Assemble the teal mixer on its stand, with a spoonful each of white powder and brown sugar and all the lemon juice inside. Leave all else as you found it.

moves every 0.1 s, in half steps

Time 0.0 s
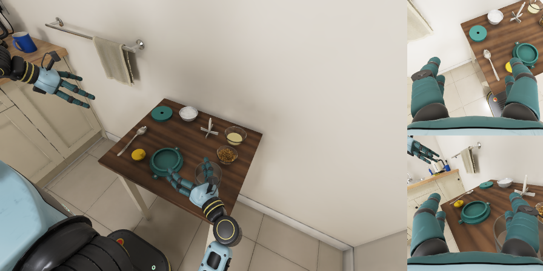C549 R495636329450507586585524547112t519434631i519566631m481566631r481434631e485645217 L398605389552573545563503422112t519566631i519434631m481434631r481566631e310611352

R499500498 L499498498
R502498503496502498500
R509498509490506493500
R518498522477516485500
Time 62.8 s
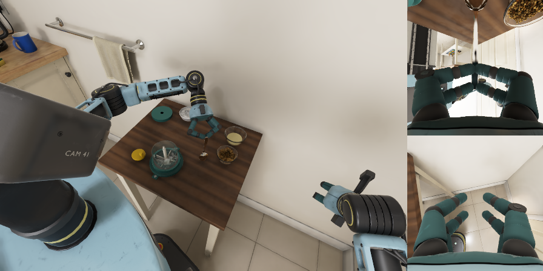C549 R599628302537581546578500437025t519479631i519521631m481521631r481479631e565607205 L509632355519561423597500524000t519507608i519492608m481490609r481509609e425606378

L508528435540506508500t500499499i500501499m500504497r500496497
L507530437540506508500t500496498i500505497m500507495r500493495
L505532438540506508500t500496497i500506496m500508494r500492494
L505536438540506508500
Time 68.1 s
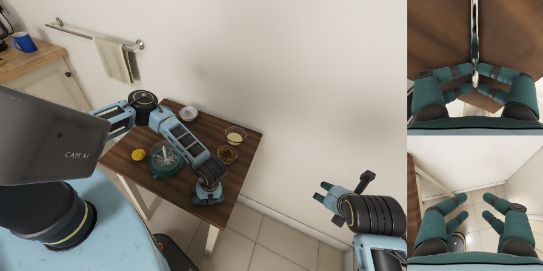C549 R599628302537581546578500437025t519479631i519521631m481521631r481479631e565607205 L512672320500600505600500510002t519509609i519490609m481490609r481511609e455604367

Lt500501500m500505500r500495500
Li500499500m500505500r500499500
Lt500498499i500503498m500502498r500498498
L498504501t500496497i500506496m500505496r500495496
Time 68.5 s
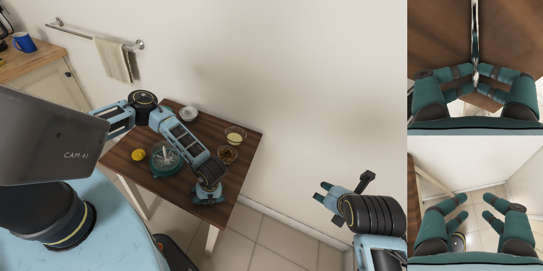C549 R599628302537581546578500437025t519479631i519521631m481521631r481479631e565607205 L512672320500600505600500510002t519509609i519491609m481491609r481510609e455604367

L498504501t500495497r500494496
Li500506496m500506496
L498502501m500507495r500493495
L498500501t500495497i500507495
L498498501i500508495m500508495r500492495
L498492501500500500500
L497484500
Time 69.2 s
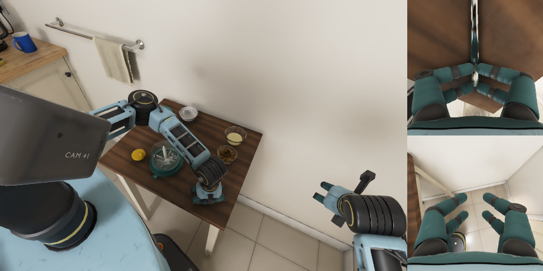C549 R599628302537581546578500437025t519479631i519521631m481521631r481479631e565607205 L512672320500600506600500510002t519509609i519491609m481491609r481510609e455604367

L497476500497500500500
L497466500492500499500
L498454501487500499500
L502440503479502498500
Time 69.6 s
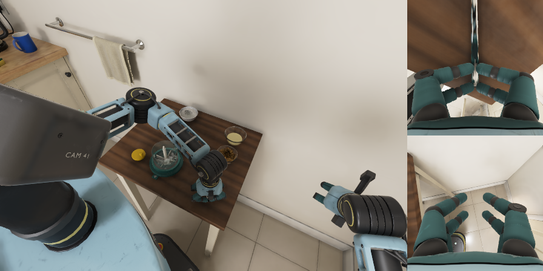C549 R599628302537581546578500437025t519479631i519521631m481521631r481479631e565607205 L512667320500600501600500510002t519509609i519491609m481491610r481510609e454602369

L506430505473502497500
L512422506466502497500
L516416508462502498500
L521414512456502497500i500509493m500508493
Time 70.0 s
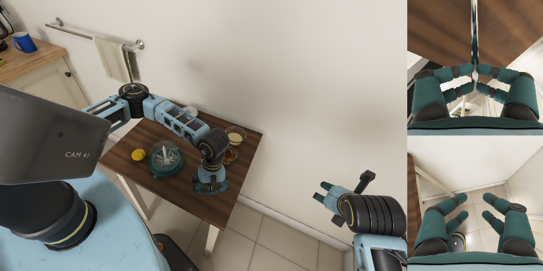C549 R599628302537581546578500437025t519479631i519521631m481521631r481479631e565607205 L514653321502598482600500509002t519509609i519491609m481491610r481510609e449600372

L523414515455502495500
L528418519453502496500
L531422520453502496500
L533426523453502496500
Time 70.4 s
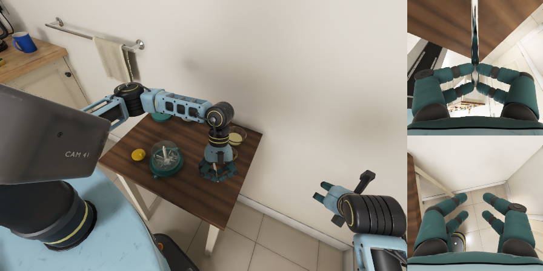C549 R599628302537581546578500437025t519479631i519521631m481521631r481479631e565607205 L519639323503590456600500507002t519509609i519491609m481491609r481510609e446600373

L536430526455502495500
L538436529456500497500
L539442531456500497500
L538450529456500497500
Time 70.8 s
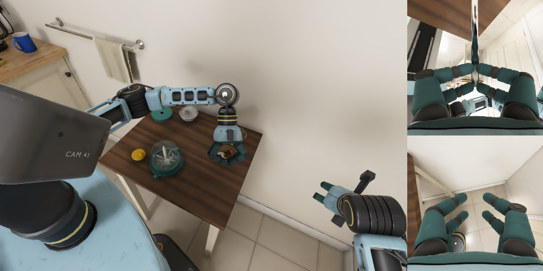C549 R599628302537581546578500437025t519479631i519521631m481521631r481479631e565607205 L526627328504574433600501507002t519509609i519491609m481491609r481510609e449602371

L535458529460502496500
L530468525468502496500
L524478520474500498500
L515486514482500498500
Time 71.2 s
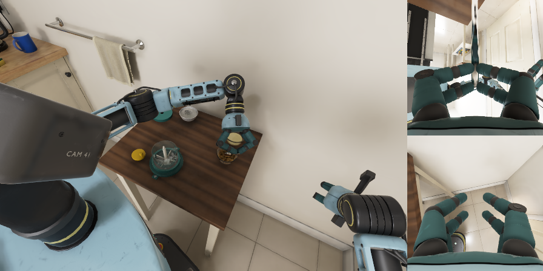C549 R599628302537581546578500437025t519479631i519521631m481521631r481479631e565607205 L533620332504558419600500505002t519509609i519491609m481491609r481510609e455602368

L509492509487500499500
hold
hold
hold
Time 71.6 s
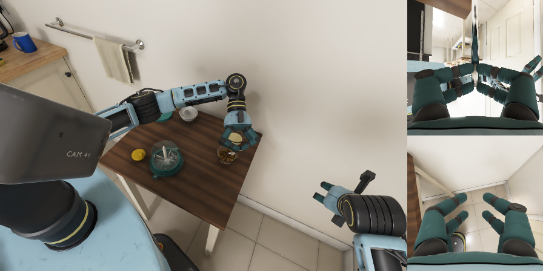C549 R599628302537581546578500437025t519479631i519521631m481521631r481479631e565607205 L534619333504553415600500505002t519509609i519491609m481491609r481510609e457603366

hold
L497504500
L497508500501502502500
L496516501501506502500
L496522501500508503500
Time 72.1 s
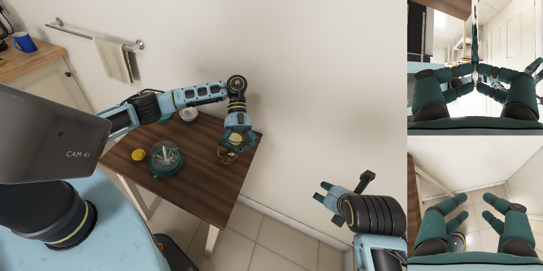C549 R599628302537581546578500437025t519479631i519521631m481521631r481479631e565607205 L534621333502553415600501503002t519509609i519491609m481491609r481510609e458603366

L496530501500506503500
L497534500501506502500
L497536500504504502500i500509492m500508494r500493496
L496536501506502501500
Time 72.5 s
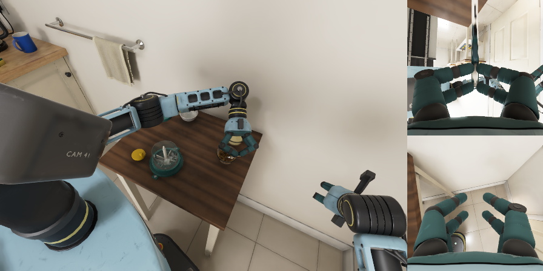C549 R599628302537581546578500437025t519479631i519521631m481521631r481479631e565607205 L534627333498554416600503500002t519509609i519491609m481491609r481510609e460604364

L497536500510500500500
L496536498513500501500
L497536495517500500500
L497536495520500501500
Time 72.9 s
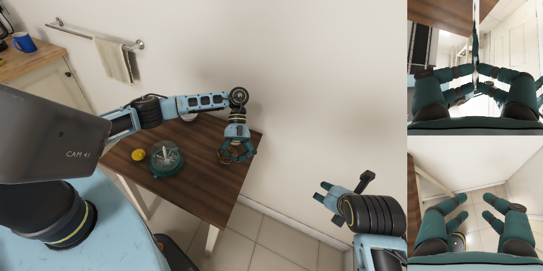C549 R599628302537581546578500437025t519479631i519521631m481521631r481479631e565607205 L534634333498561420600503500002t519509609i519491608m481491609r481510610e459605364

L495536493526500502500
L497536492528498502500
L497538492533500501500
L497538490534500500500
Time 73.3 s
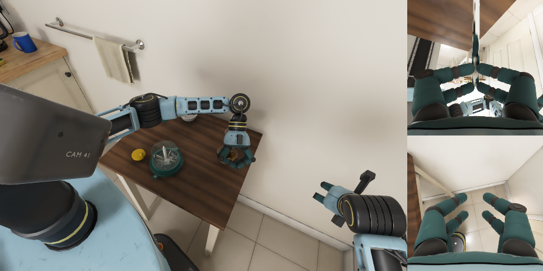C549 R599628302537581546578500437025t519479631i519521631m481521631r481479631e565607205 L534641332497574433600504501002t519509609i519492608m481491609r481510610e459605364

L497540490536500502500t500494496i500508494m500507495r500492494
L498538487537500501500
L499538488537500501500
L497534490536500502500
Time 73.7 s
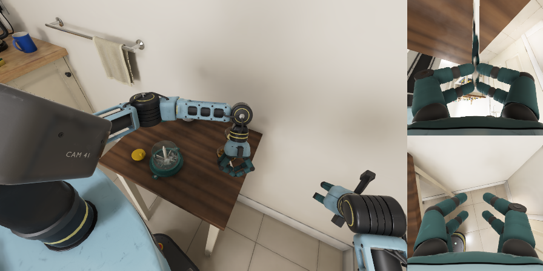C549 R599628302537581546578500437025t519479631i519521631m481521631r481479631e565607205 L534648331497587451600505502002t519509609i519492608m481491609r481510610e459603364

L497530490533500501500
L497526492530500501500
L497524492530500501500
L498520494527500500500
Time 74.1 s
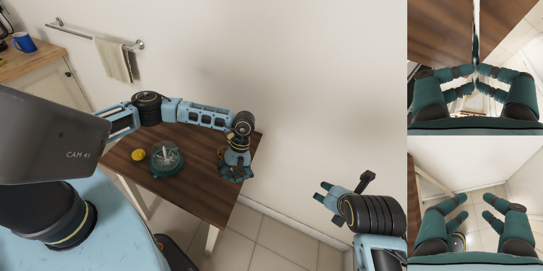C549 R599628302537581546578500437025t519479631i519521631m481521631r481479631e565607205 L534654330496595468600505503002t519509609i519492608m481491609r481510610e461601363

L497520492527500500500t500494495m500506496r500491493
L498518494526500502500
L498518494526500502500
L498516494526500502500
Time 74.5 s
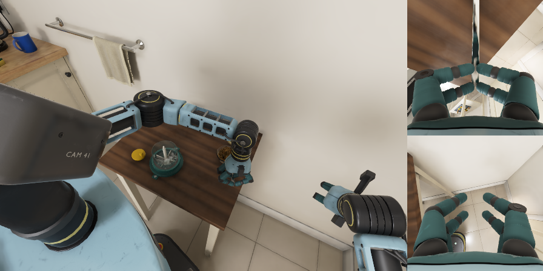C549 R599628302537581546578500437025t519479631i519521631m481521631r481479631e565607205 L534657329495598483600506503002t519509609i519491608m481491609r481510610e463600361

L498516494527500500500
L495516493527500500500
L497516492524500500500
L497514495524500500500
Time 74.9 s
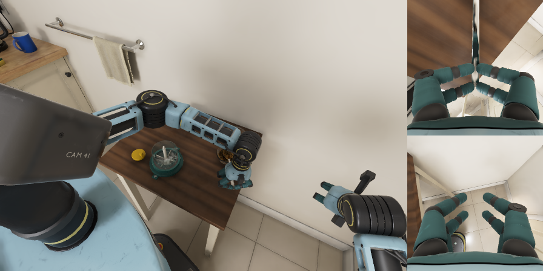C549 R599628302537581546578500437025t519479631i519521631m481521631r481479631e565607205 L534660328495600498600506505002t519509609i519491608m481491609r481510610e466598359

L498514497526500502500
L498512497526500502500
L497510500526500502500
L498508501526500502500
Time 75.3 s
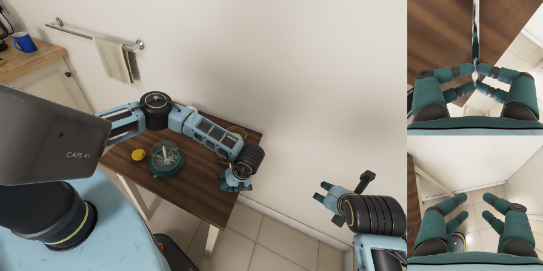C549 R599628302537581546578500437025t519479631i519521631m481521631r481479631e565607205 L534663328493599514600506505002t519509609i519491608m481491609r481510610e470597355

L497506502524500500500
L497506502522500499500
L497504502517500500500
L497502502513500501500
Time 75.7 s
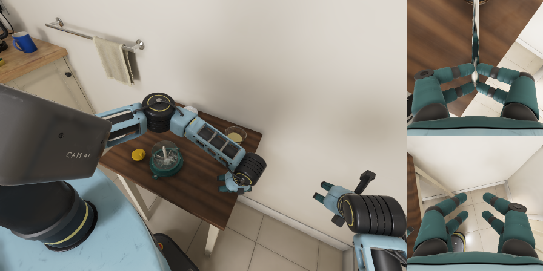C549 R599628302537581546578500437025t519479631i519521631m481521631r481479631e565607205 L534664329493596526600506506002t519509609i519491608m481491609r481510610e472596352

hold
hold
hold
hold
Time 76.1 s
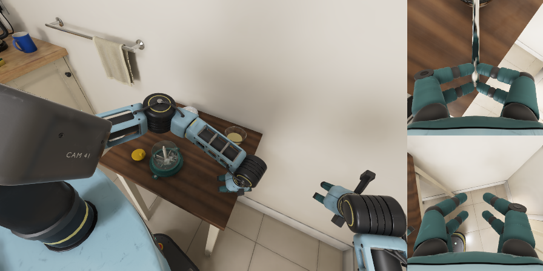C549 R599628302537581546578500437025t519479631i519521631m481521631r481479631e565607205 L534664329493596528600505506002t519509609i519491608m481491609r481510610e473595351

hold
hold
hold
hold
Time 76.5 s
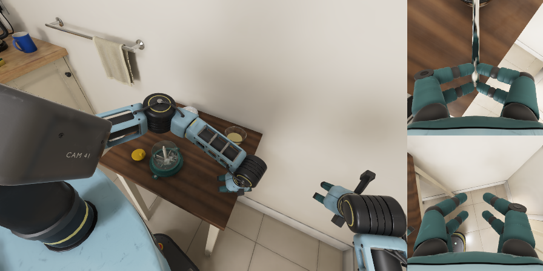C549 R599628302537581546578500437025t519479631i519521631m481521631r481479631e565607205 L534664329493596528600505506002t519509609i519491608m481491609r481510610e473595351

Li500508495r500491492
hold
L494496499
L489494498500498500500
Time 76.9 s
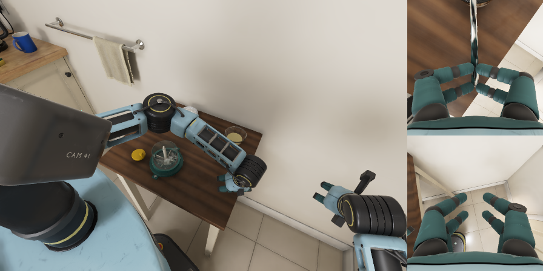C549 R599628302537581546578500437025t519479631i519521631m481521631r481479631e565607205 L534664329493596528600505506001t519508608i519490610m481490610r481509608e473595351

L477490495
L463484489500494500500i500510492r500493496
L446480486500492500500
L430474481498490501500t500496498i500510491m500509494r500494497
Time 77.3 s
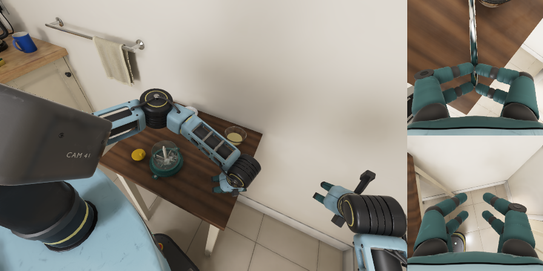C549 R599628302537581546578500437025t519479631i519521631m481521631r481479631e565607205 L527661327492596527599505510001t519508607i519490610m481490611r481508607e470594355

L413472478498488501500e468480538
L402472476498486501500e463480541
Re500500500 L396474473498484501500e461484538
L393476473497484502500e461490535
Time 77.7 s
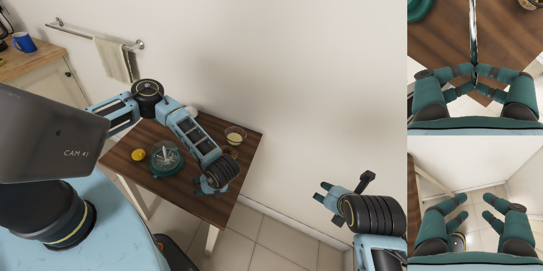C549 R599628302537581546578500437025t519479631i519521631m481521631r481479631e565606205 L511657323491596525598505518001t519508608i519490610m481490611r481509608e464591362

L393474473497484502500i500510490m500509493r500494497
L393474473497484502500
L399476476494484502500
L411474477490486500500
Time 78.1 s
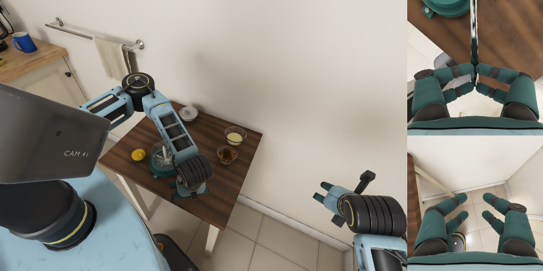C549 R599628302537581546578500437025t519479631i519521631m481521631r481479631e565606205 L493652318489597521596505527001t519508609i519491610m481490610r481509609e456589368

L426470481483490497500
L442468484477492495500
L461464491468494493500
L477460495464496491500
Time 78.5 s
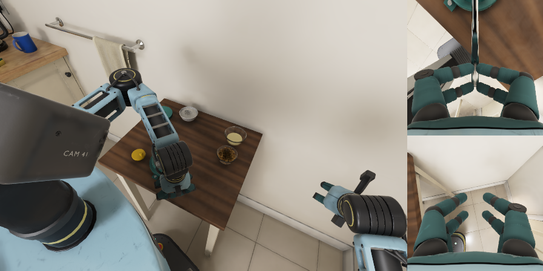C549 R599628302537581546578500437025t519479631i519521631m481521631r481479631e565606205 L484647316493600506595505530002t519509609i519491609m481491610r481510609e446589374

L488458501459498490500
L493456505458500488500
L494456509456500487500
L492454513456500487500
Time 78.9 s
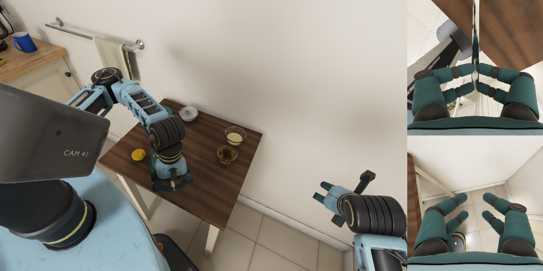C549 R599628302537581546578500437025t519479631i519521631m481521631r481479631e565606205 L483639316500598480595506529002t519509609i519491609m481491609r481510610e430592379

L492454516455500485500m500507495r500492494
L492456520455500485500
L490458524458500486500
L490458527458500486500
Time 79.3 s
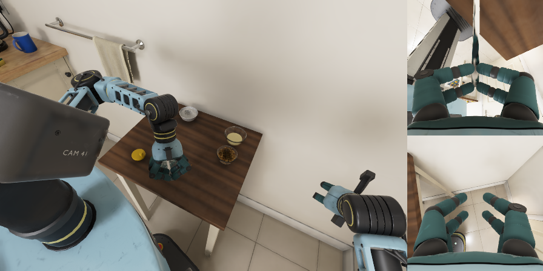C549 R599628302537581546578500437025t519479631i519521631m481521631r481479631e565606205 L482631319509589455596505528002t519509610i519491608m481491609r481510610e413595380

L486458529456500487500
L487460534455500485500
L487464536455500485500
L486466539456500487500
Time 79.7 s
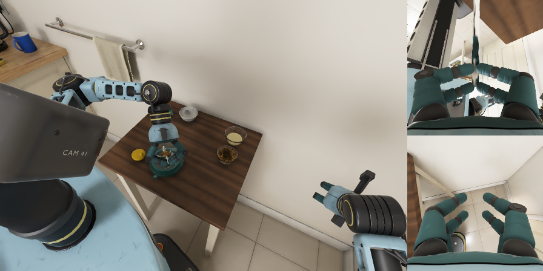C549 R599628302537581546578500437025t519479631i519521631m481521631r481479631e565606205 L480624324516572433596504527002t519509610i519491608m481491609r481510610e399598378

L484468540456500487500i500509493m500506497
L482470544456500487500
L482472547456500487500
L481474550458500486500
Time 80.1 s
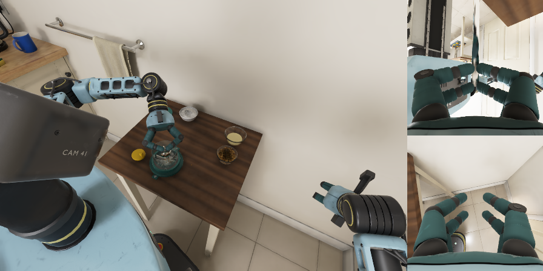C549 R599628302537581546578500437025t519479631i519521631m481521631r481479631e565606205 L478618332521550416597503526002t519509609i519491608m481491609r481510610e391599375

L481478550458500486500
L483482549461500486500
L484486543465500488500
L487488536469500490500
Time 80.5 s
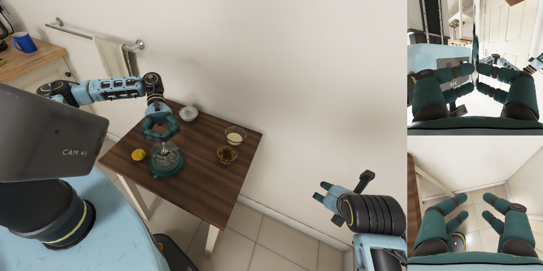C549 R599628302537581546578500437025t519479631i519521631m481521631r481479631e565606205 L475614341525528407597501526002t519509609i519491608m481491609r481510610e387601373

L490492527477500492500
L493494517485502496500
L494496509492502499500
hold
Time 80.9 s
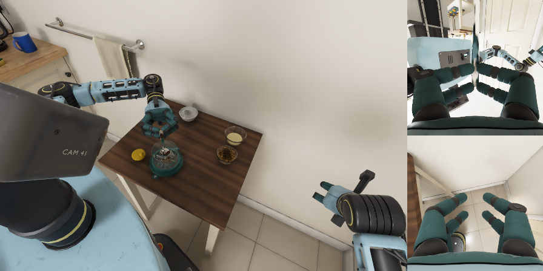C549 R599628302537581546578500437025t519479631i519521631m481521631r481479631e565606205 L474613344525518405597501525002t519509609i519491608m481491609r481510610e387602373

hold
hold
hold
Lt500494495r500491493
